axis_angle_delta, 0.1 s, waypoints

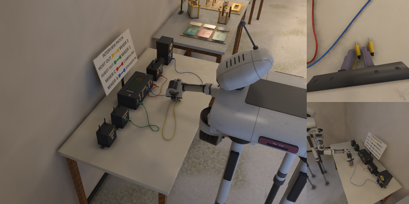R 602 -508 15, 10 -49 -86, -98 -21 0, 26. Base. Camera 105 1022 1361, 30 -70 -65, -92 -40 0

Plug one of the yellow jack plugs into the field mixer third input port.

position: 0.0 0.0 0.0; rotation: 0.53 0.21 0.82 0.2; gripper: 0.0
base: 0.0 0.0 0.0
